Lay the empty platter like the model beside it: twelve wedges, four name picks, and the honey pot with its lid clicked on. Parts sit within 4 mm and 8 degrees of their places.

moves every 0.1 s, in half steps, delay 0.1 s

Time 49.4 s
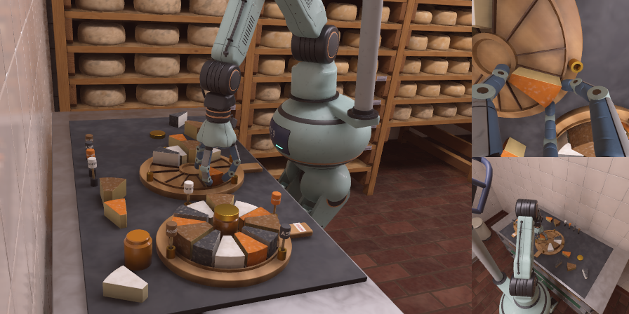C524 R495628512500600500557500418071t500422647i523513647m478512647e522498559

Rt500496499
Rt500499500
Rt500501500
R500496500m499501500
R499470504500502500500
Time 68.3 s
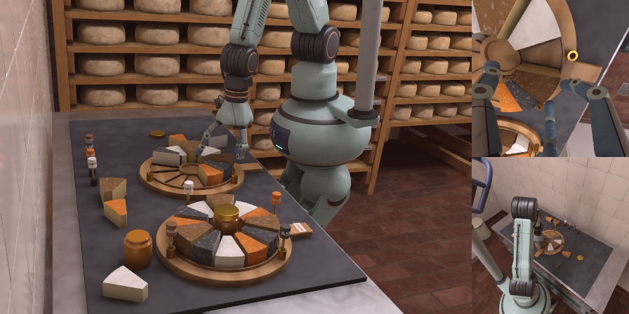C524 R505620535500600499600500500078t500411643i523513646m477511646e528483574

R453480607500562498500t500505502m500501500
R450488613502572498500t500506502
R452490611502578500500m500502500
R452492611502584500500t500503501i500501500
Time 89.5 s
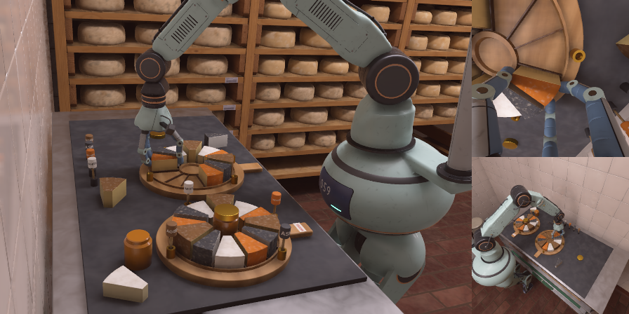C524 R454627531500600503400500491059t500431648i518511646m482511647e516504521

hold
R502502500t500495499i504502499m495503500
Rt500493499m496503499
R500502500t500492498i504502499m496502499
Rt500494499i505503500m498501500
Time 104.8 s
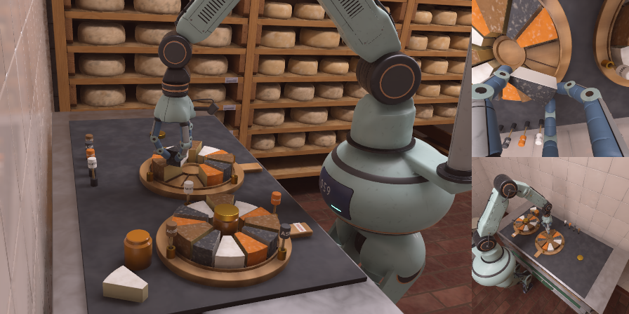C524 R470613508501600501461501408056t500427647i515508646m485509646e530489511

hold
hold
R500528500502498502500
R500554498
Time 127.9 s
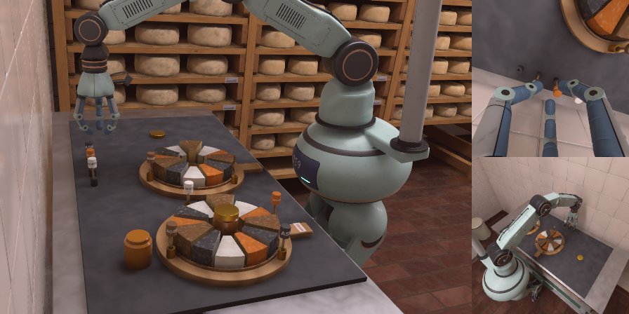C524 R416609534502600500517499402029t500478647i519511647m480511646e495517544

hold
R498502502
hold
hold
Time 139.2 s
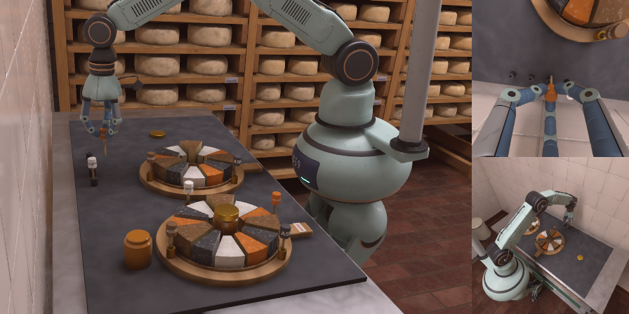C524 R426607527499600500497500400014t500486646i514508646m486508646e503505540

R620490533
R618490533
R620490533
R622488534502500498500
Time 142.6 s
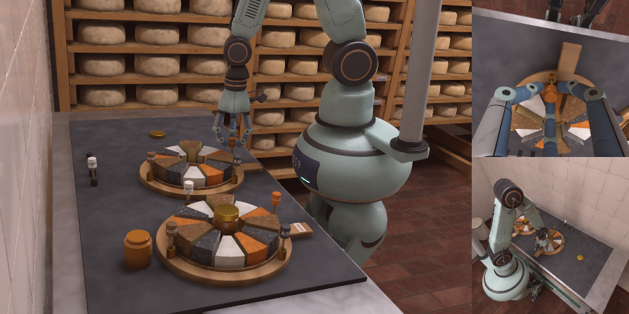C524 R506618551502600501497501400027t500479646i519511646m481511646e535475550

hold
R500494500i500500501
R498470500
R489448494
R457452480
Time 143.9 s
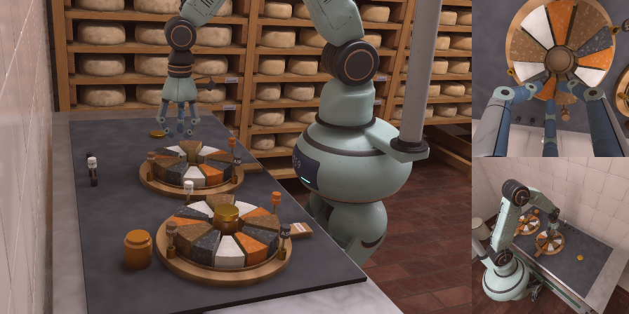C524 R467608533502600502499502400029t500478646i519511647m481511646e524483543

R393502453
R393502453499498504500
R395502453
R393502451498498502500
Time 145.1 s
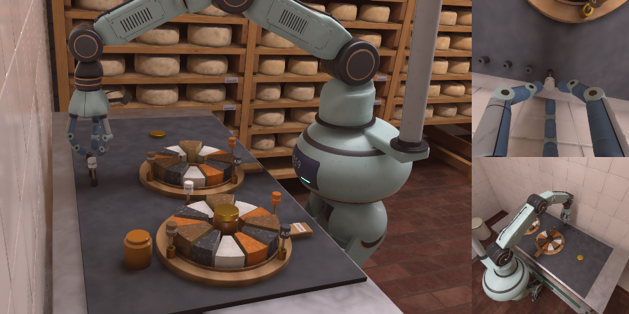C524 R420614510501600500502500400029t500478646i519511647m481511646e497519532

R498520502500500502500
R498536502
R500538502
R500530500
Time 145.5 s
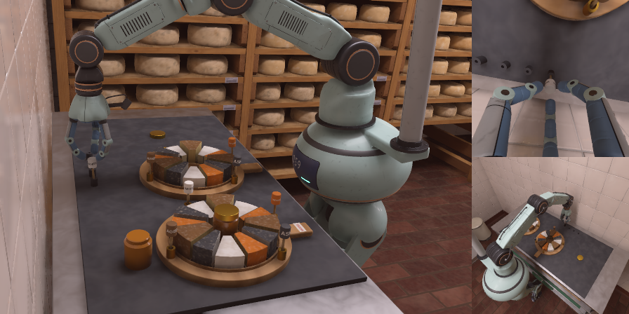C524 R420618511500600500502500400029t500478646i519511647m481511646e496521532

R500518500
R500506500
hold
hold
Rt500504501i495497500m504498501
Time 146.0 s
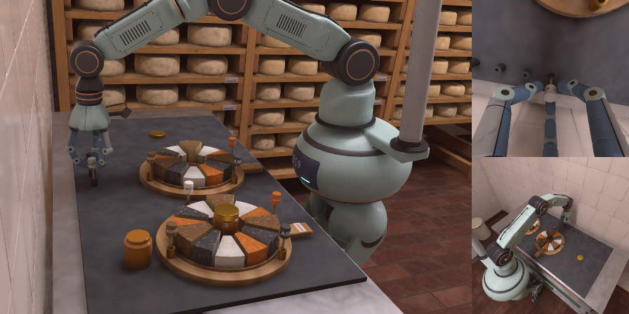C524 R420622511500600500502500400029t500478646i519511647m481511646e495523532

Rm504498501
Rt500504500i495497500m504497500
Rt500506500i495497500m506496500
Rt500506500i495497500
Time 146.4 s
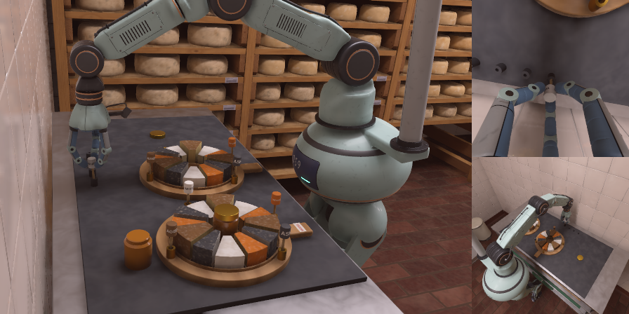C524 R420622511500600500502500400019t500482647i514508647m484509647e495523532

Rt500501499i498499499m502499499
Rt500505497i492495495m508495495
Rt500510494i486492491m514492491
R500494500t500513493i483491489m517490489
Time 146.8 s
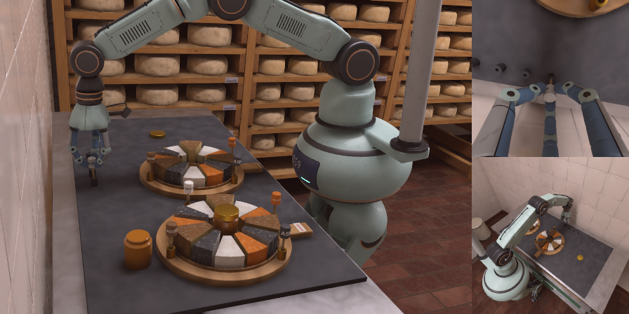C524 R420622511500600500502500400016t500484647i513507647m486508647e495523532

R502468502i484491490
R508442510
R534442538502500502500i484492491
R561456570m516491491
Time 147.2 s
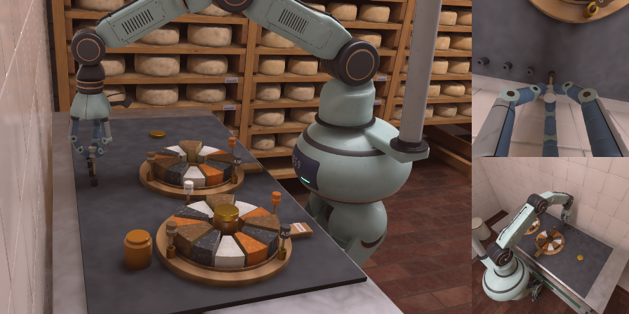C524 R421614512499600500502500400014t500485646i513507646m487508646e497518533

R576470589500500502500
R581482594500500502500
R585488596502500502500
R583490594
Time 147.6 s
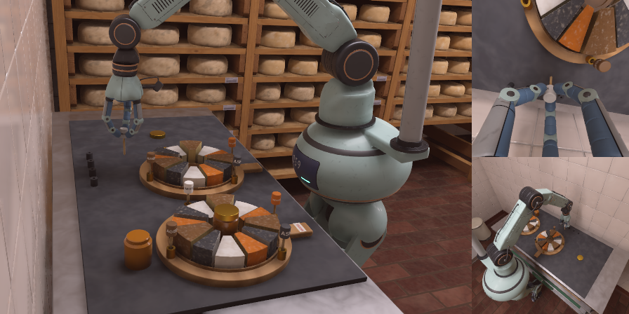C524 R438608532496600500502500400014t500485646i512507646m487508646e508498542

R581490594502500500500
R579494593502500500500
R562512572502500500500
R540528548
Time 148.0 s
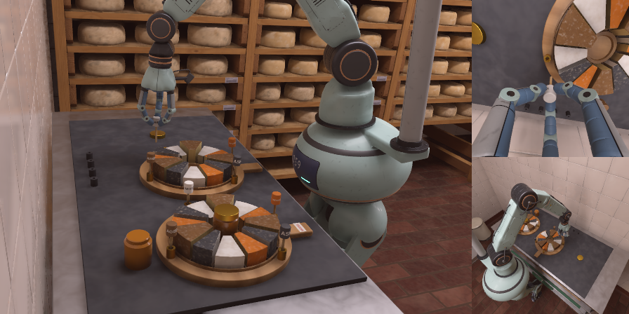C524 R455607552495600501502501400014t500485646i512507646m487508646e519486551

R518524524
hold
hold
hold
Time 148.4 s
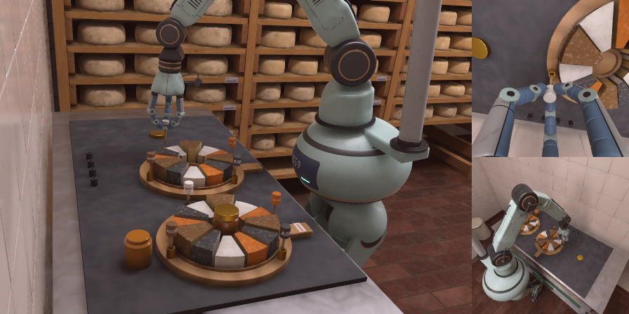C524 R459611557495600501502501400014t500485646i512507646m487508646e520485553

R500510498502500498500
R501522496503500496500
R501524496
R500522500
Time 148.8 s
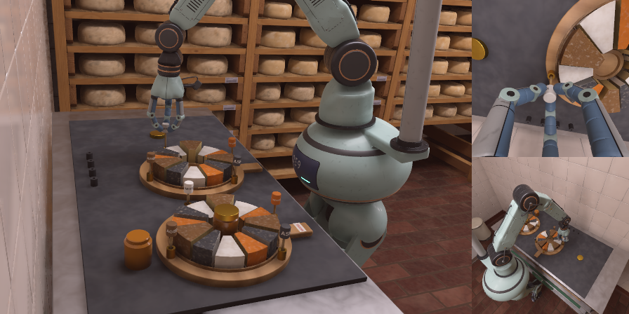C524 R459614556497600502502503400014t500485646i512507646m487508646e518486553

R500520500
R500520500
hold
R500504500
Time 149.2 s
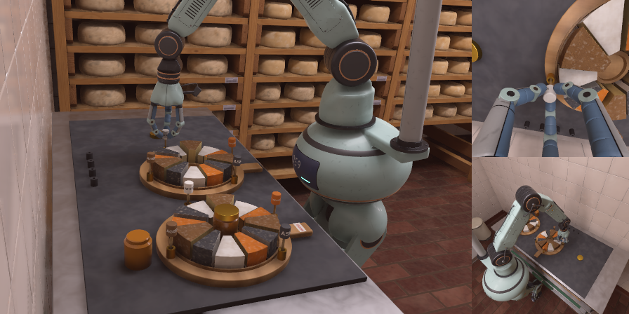C524 R459618556497600502502503400014t500485646i512507646m487508646e515489553

hold
hold
Rt500506498i491496496m508495496
Rt500501500i499500500m501500500
Rt500498500i502501500m498501500
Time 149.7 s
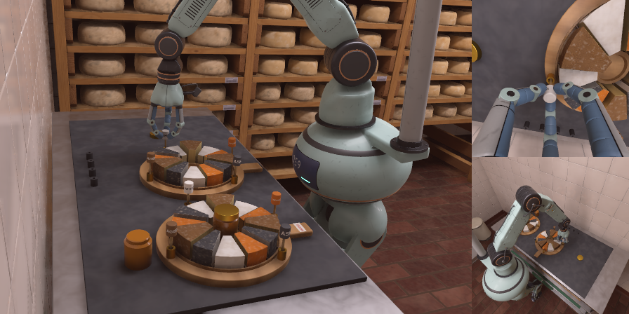C524 R459618556497600502502503400015t500484646i513507646m486508647e515489553

Rt500496500i504502500m497502500
Rt500489499i510506499m491505499
Rt500477500i521512500m481511500
Rt500482500i517510500
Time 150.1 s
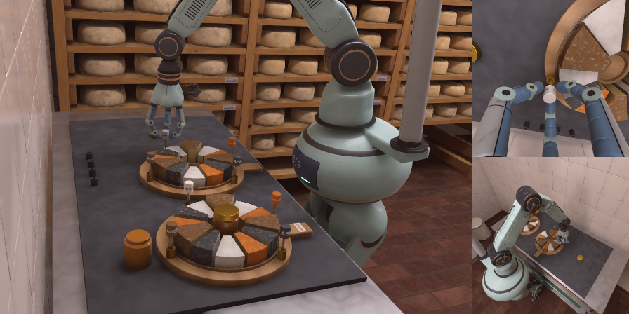C524 R459618556497600502502503400030t500476646i519511646m480512646e515489553

Rm489506500
hold
Ri501501500
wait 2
R500486502
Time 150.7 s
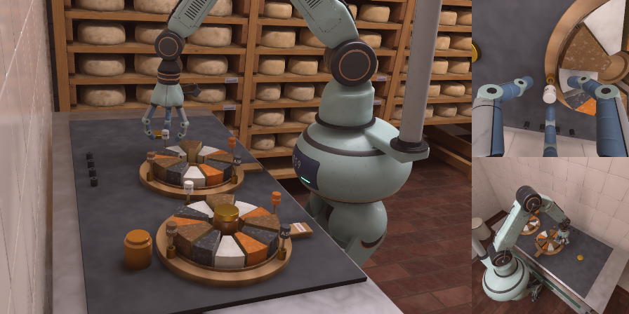C524 R459618556497600502502503400062t500461646i534519646m466519647e515489553

R500460502
R494458523
R485480560500500498500
R478506588499502496500
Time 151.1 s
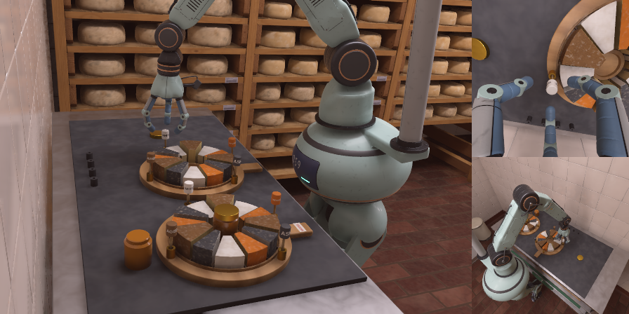C524 R458612558496600503502503400062t500461646i534519646m466520647e518486554

R472524601
R474532601498504498500
R476536599
R476536601500504498500
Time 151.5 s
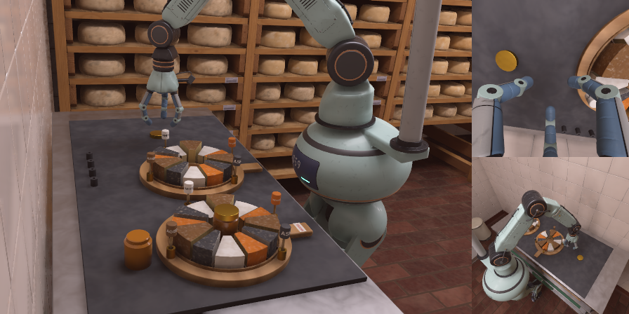C524 R453616579499600501500501400062t500461646i534519646m466520647e512492564

R474536599500504498500
R479540582
R487548552500502500500
R493540527
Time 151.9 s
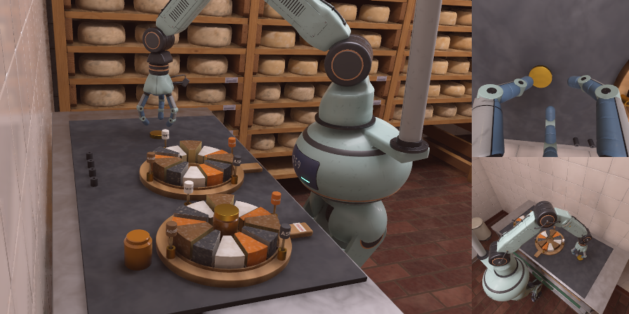C524 R447624600501600500498500400062t500461646i534519646m466519647e505503576

R498520510
hold
hold
hold
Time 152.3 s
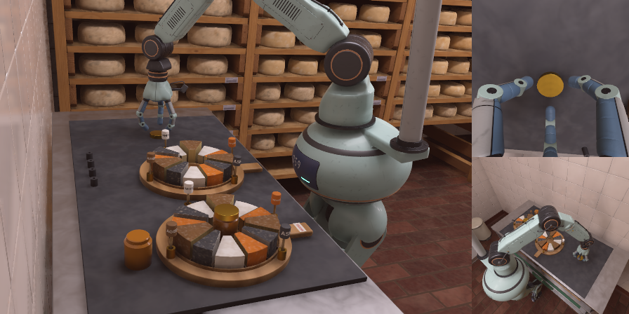C524 R446629603501600500497500400062t500461646i534519646m466519647e503507578

R498524500500500502500
R498546500
R498536500
hold
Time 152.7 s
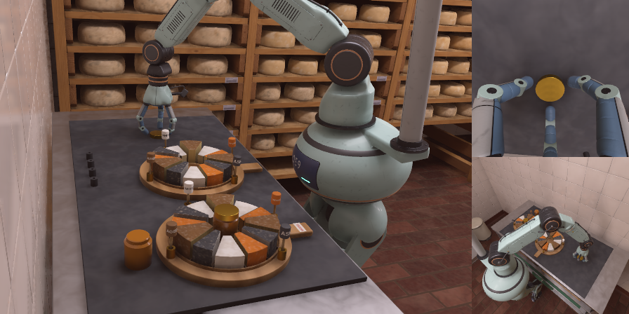C524 R446634603500600500497500400062t500461646i534519646m466519647e501510579

hold
R500500500t500505500i495497500m504497500
R498500500t500503500i498499500m501499500
Rt500504499i494497499m506497499
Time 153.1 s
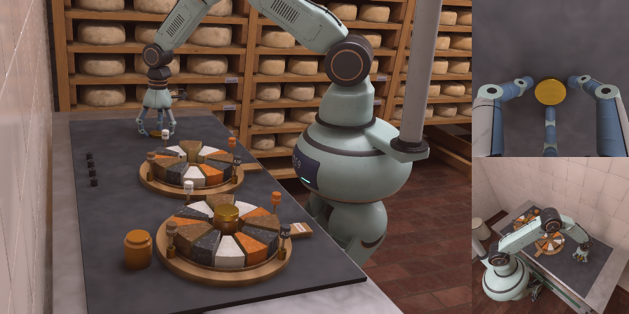C524 R446635603500600500497500400060t500462646i533519646m467519646e501511579

Rt500505499i493496498m508495498
hold
Rt500504500i495497499m505497499
Rt500504499i495497499m505497499
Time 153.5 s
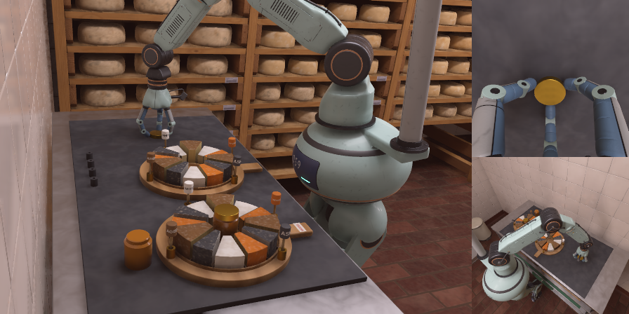C524 R446635603500600500497500400048t500467646i528516645m473516645e501511579

R500494500
R500468500t500504499
R500436498
R500406486
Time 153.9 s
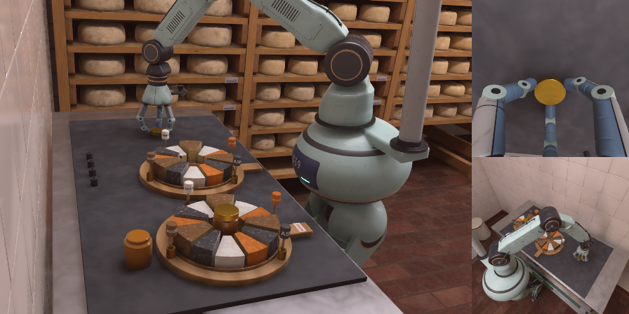C524 R446631603500600500497500400048t500467646i527516646m473516645e502509579

R502394466
R506414432
R507446402
R508472384
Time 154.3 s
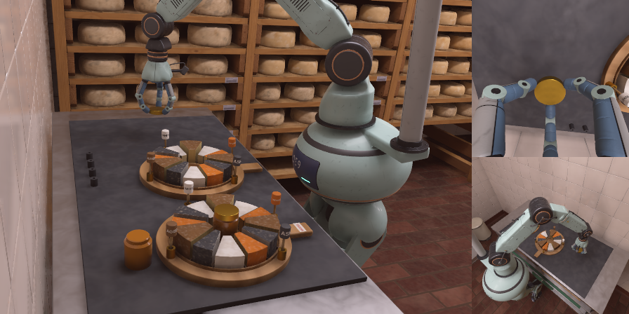C524 R447611592499600500497500400048t500467646i527516646m473515646e510496572

R509488378498502500500
R510496376
R510498374
R510498376500502500500
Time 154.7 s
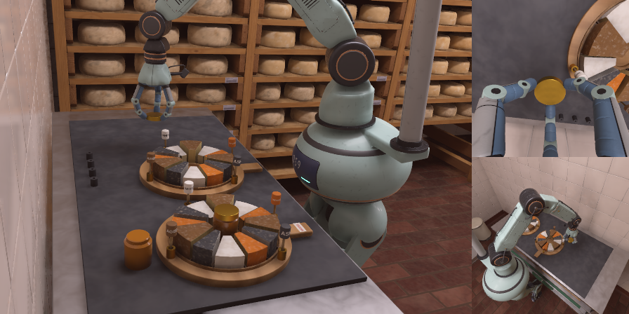C524 R450608565499600500496500400048t500467646i527516646m473515646e514490559

R508496375
R510496374
R510498374
R510498376498502500500
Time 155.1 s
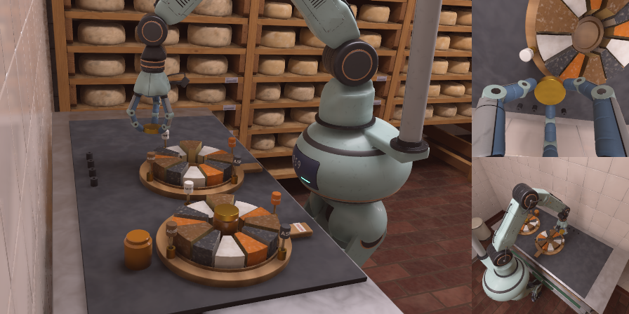C524 R452608537499600501495501400048t500467646i527516646m473515646e517488547

R509498378
R510498376
R509498378
R510498376498502500500
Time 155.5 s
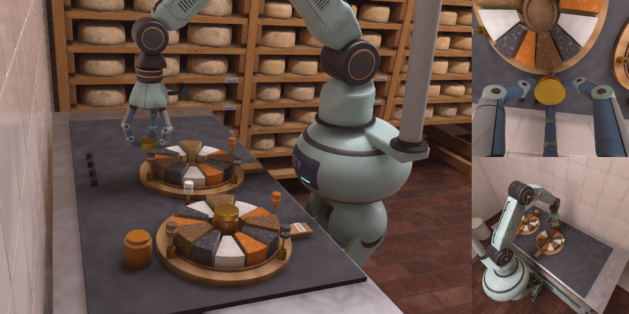C524 R455607510499600501494501400048t500467646i527516646m473515645e518490535

R512498376
R510496376
R509498378
R510498374
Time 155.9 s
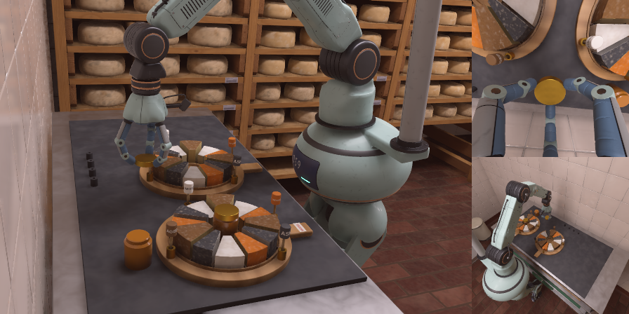C524 R457606483500600500493500400048t500467646i527516646m473515645e518495522

R510498374500502500500
R511498378
R511500378
R509510378
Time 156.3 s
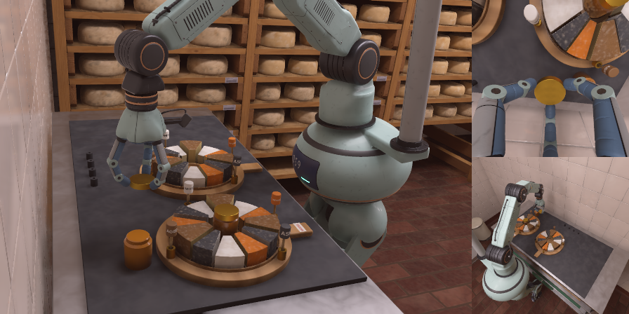C524 R460606455500600501493501400048t500467646i527516646m473515645e518505508

R510522388
R506546422
R503560460498502502500
R500542486
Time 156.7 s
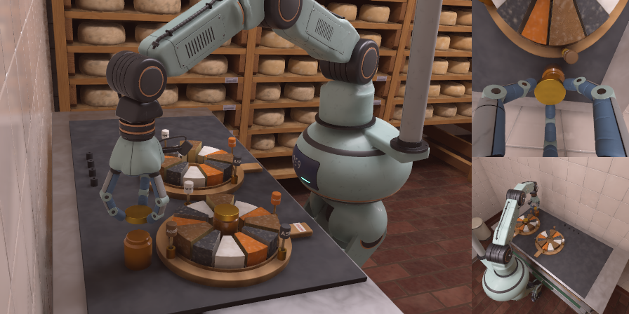C524 R462613434500600501492501400048t500467646i527516646m473515645e518521495

hold
hold
hold
R498512502
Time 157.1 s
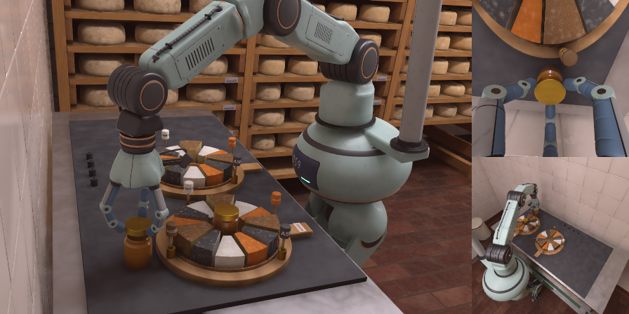C524 R462616433499600500492500400048t500467646i527516646m473515646e517525493

R498524502
R500524502
R500520500
R500516500
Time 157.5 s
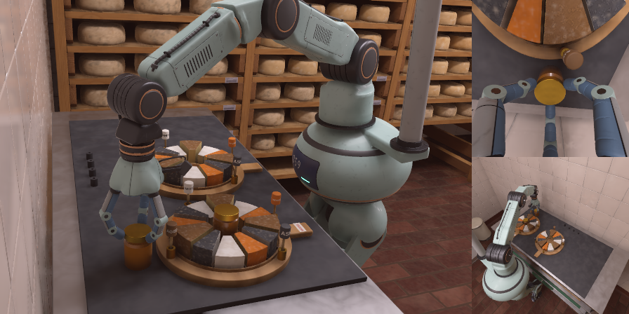C524 R462620434499600500492500400048t500467646i527516646m473515645e517526493

R500516500
hold
hold
R500506500
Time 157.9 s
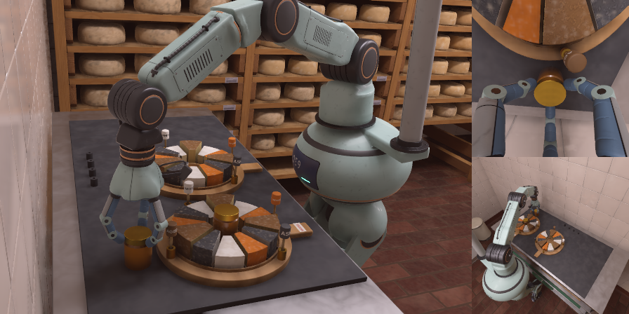C524 R462622434499600500492500400048t500467646i527516646m473515645e516528493

hold
Rt500507498i493494498m507496498
Rt500515495i483489493m517490493
R500506500t500524491i472483486m527485486
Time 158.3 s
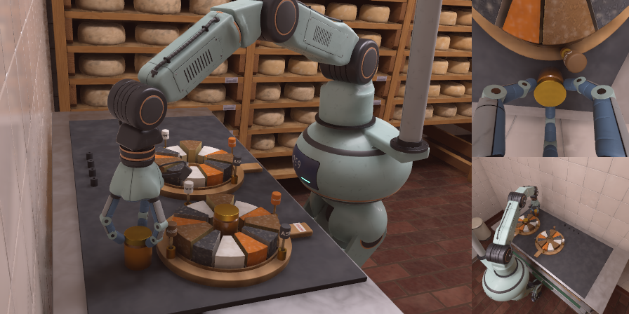C524 R462622434499600500492500400047t500468646i527515645m474515645e516528493

Rt500524490i471483484m528484485
Rt500524490
R500508500
R500512500
R500514500
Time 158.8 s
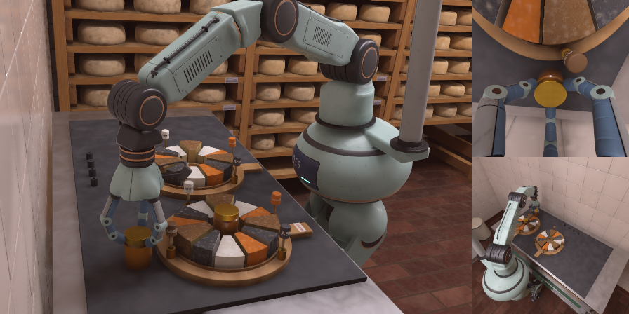C524 R462623434499600500492500400044t500469645i526515645m475515645e516528493

R500516500
R500514500
hold
hold
R500482500
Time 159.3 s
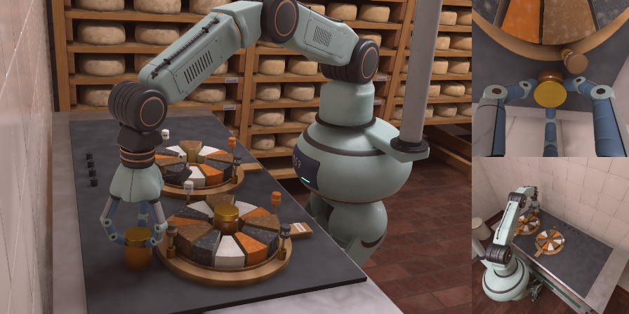C524 R462623434499600500492500400044t500469645i527515645m475515645e516528492

R500448500
R498406500500502500500
R499386504500504500500
R502380513500506500500
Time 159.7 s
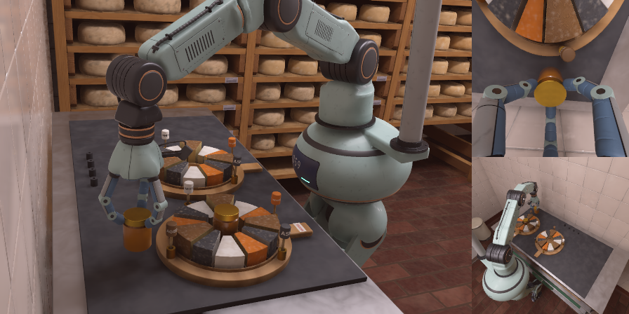C524 R462609434499600500491500400044t500469645i527515645m475515645e518523494

R505388527500506500500
R510406559500506498500
R517434588500506498500
R520460607500508500500
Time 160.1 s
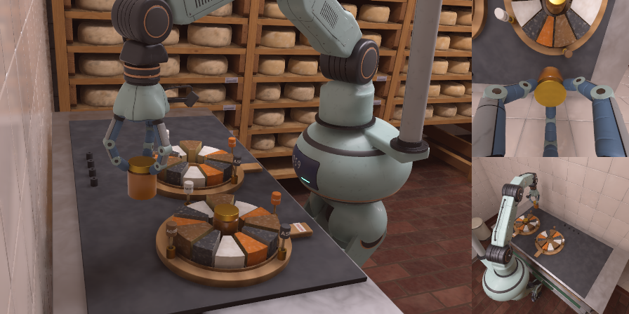C524 R463587443500600500486500401044t500469645i527515645m475515645e522507501

R522480616500508500500
R522490618500508498500i471484485m526483486
R522492618502508498500
R522492618502508498500
